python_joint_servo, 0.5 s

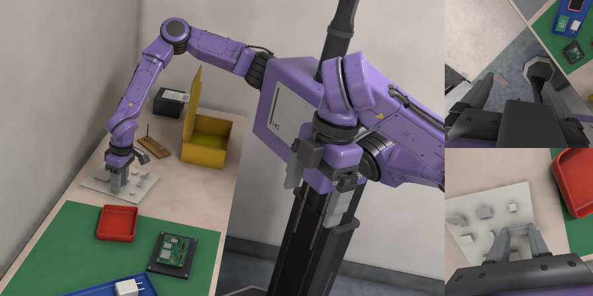R joints 108 47 39 98 83 60 -106, 494 -292 29, 0 0 -100, 75 66 0, 35. L joints 155 65 56 91 49 156 137, 428 403 475, 0 0 -100, 0 -100 0, 94. Torso joints 804. Base. Camera 922 831 918, -49 -70 -51, -86 49 15
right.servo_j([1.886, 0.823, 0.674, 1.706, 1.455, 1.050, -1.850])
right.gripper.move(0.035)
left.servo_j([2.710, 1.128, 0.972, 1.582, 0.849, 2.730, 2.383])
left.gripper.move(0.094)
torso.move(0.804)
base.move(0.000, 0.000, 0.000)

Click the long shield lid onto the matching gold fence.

right.servo_j([1.969, 0.722, 0.732, 1.842, 1.441, 1.125, -1.711])
right.gripper.move(0.000)
left.servo_j([2.708, 1.129, 0.971, 1.580, 0.849, 2.728, 2.382])
